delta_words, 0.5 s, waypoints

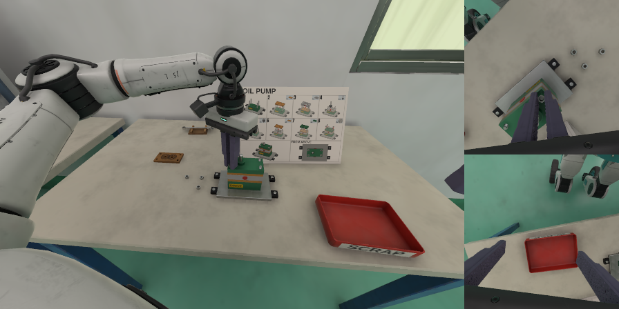R 370 157 112, -1 100 0, -92 -1 40, 128. L -4 309 350, 1 100 0, -80 0 60, 12. Base. Head 24 38. Camera 430, 0 62 78, 100 0 0

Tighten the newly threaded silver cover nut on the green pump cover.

R right 0 L up 1 near 1 cw 2 open 15 B500500500 E500500
